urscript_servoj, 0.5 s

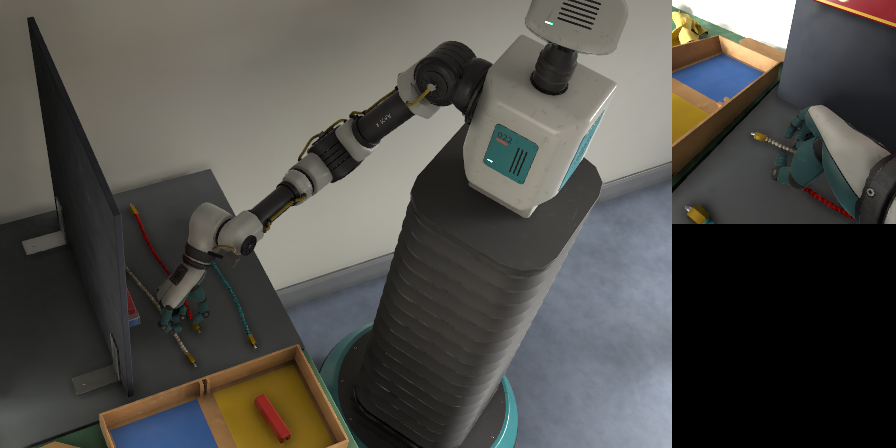R joints 8 29 84 39 -50 22, 511 -388 41, 14 38 -91, 94 -35 0, 14, tips 17 27 106, 17 67 107, 6 44 75, -10 40 66, -22 39 60. Torso joints 392. Base. Camera 1317 264 1681, -58 -27 -77, -56 82 13
servoj([0.1421, 0.5133, 1.4642, 0.6729, -0.8696, 0.3892])
rq_move(219)
set_thumb([0.017, 0.027, 0.106])
set_index([0.017, 0.067, 0.107])
set_middle([0.006, 0.044, 0.075])
set_ring([-0.010, 0.040, 0.066])
set_little([-0.022, 0.039, 0.060])
set_torso([0.392])
set_base([0.000, 0.000, 0.0000])

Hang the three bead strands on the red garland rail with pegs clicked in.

servoj([0.2612, 0.3734, 1.2838, 0.5706, -0.8231, 0.3205])
rq_move(218)
set_index([0.017, 0.068, 0.107])
set_little([-0.021, 0.039, 0.060])
set_base([0.000, 0.000, 0.0004])
